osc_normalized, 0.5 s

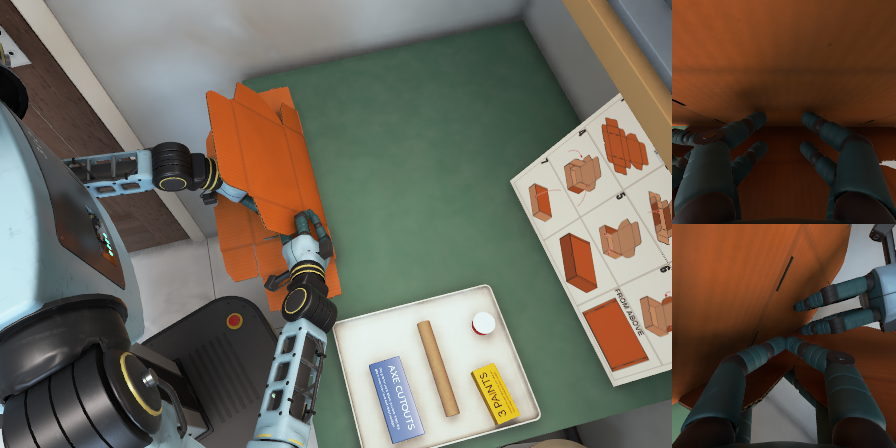R 380 15 47, 40 82 -41, -31 55 78, 0, tips 18 -5 130, 19 8 130, -19 6 130, -19 -7 131. L 379 121 30, 72 -25 -65, 33 95 0, 35, tips 19 26 131, 19 -26 131, -19 -26 131, -19 27 131. Base. Camera 240 -383 901, 20 38 -90, 84 -54 -4

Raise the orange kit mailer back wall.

[-0.039, 0.011, -0.025, -0.080, -0.162, -0.013, 1.00, 0.000, 0.000, 0.000, 0.000, 0.000, 0.000, 0.000, 0.000, 0.000, 0.000, 0.000, 0.000, -0.002, 0.001, 0.002, 0.000, 0.000, 0.000, 0.31, 0.000, 0.000, 0.000, 0.000, 0.000, 0.000, 0.000, 0.000, 0.000, 0.000, 0.000, 0.000, 0.000, 0.000, 0.000]
